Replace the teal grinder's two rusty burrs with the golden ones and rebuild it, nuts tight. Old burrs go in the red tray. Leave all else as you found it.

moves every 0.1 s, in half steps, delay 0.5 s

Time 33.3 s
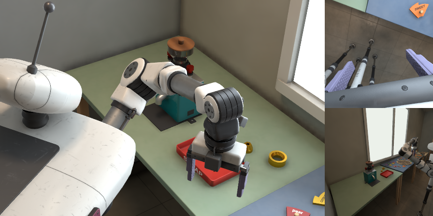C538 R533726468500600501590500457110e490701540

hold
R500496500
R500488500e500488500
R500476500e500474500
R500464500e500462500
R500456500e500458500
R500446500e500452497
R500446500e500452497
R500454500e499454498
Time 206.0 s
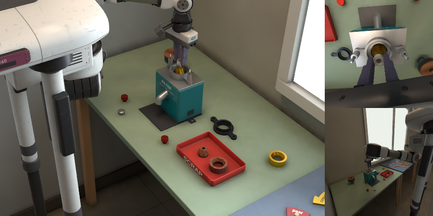C538 R519752641500600500433500574020e429686634

hold
R499502498500500500512
R499500498500500500516
hold
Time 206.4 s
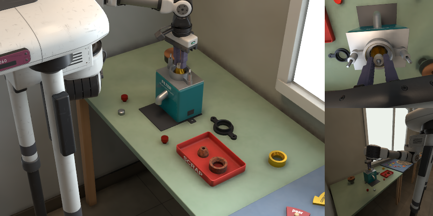C538 R519756642500600500433500574020e429688635

hold
hold
R500494500
R501472502
R498448501500498500504
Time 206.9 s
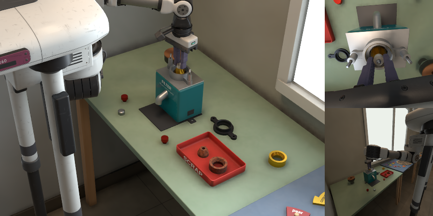C538 R519756642500600500433499574020e430688635

R486448499500494500500
R466466495500488500500
R438498490498480501500
R413524489500470500500
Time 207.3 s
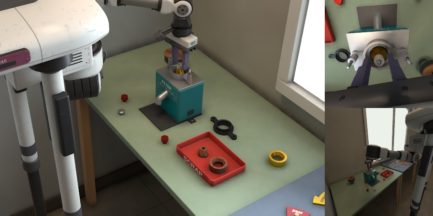C538 R519756641500600500433500574036e429688635

R397546486500458500500
R393560485500452500500
R396572485498448501500
R402578485500446500500e415528458
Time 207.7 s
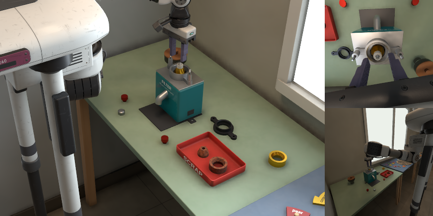C538 R517747641500600500431500572040e426683633

R407584486500446500500
R414590487500450500500
R427596490500454500500
R441596491500460500500
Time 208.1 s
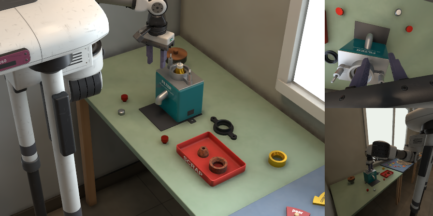C538 R496755638500600500413500549040e407684626

R462582493500472500500
R482558497500484500500
R494530500500492500500
hold
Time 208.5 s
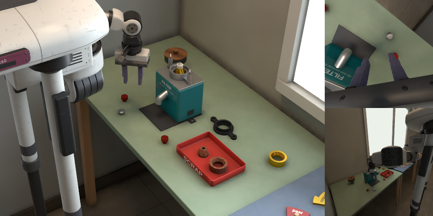C538 R476773635500600500401500512040e391690617

R500500500
R500500500
R500504500
R501522502
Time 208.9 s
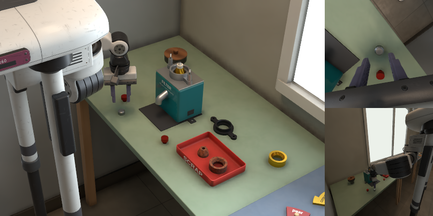C538 R468789634500600500400500491040e385698614

R501544502
R500552500
R500546500
R500528500
hold
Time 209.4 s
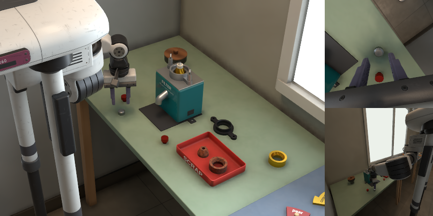C538 R467791634500600500401500489040e385699614

hold
hold
R500500500500500503476
R500502500500500503460
